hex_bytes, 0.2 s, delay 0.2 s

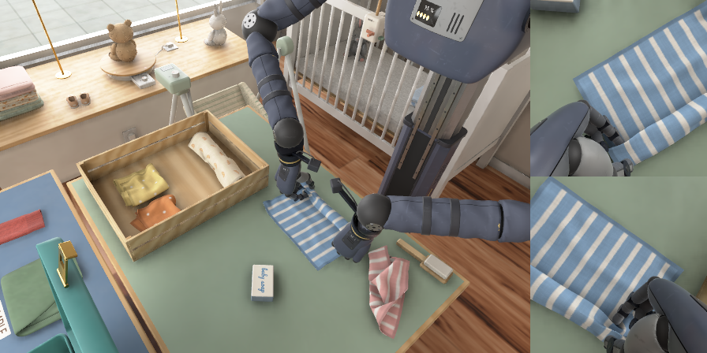R 144 778 688, 63 71 31, -58 69 -43, 7, tips 15 31 124, 16 62 125, 7 43 71, -10 41 64, -21 39 58. L 249 778 537, 44 70 57, 62 -69 38, 7, tips 15 -31 124, 15 -63 125, 7 -43 72, -10 -40 62, -21 -39 56. Base. Camera 1604, 2 72 69, 100 -3 0

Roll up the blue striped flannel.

8027F7802800800800E4B8008008008008008007FA80880C8008008008008008008008067FE800800800E4780080080080080080080080080080080181A7FD801813800800800
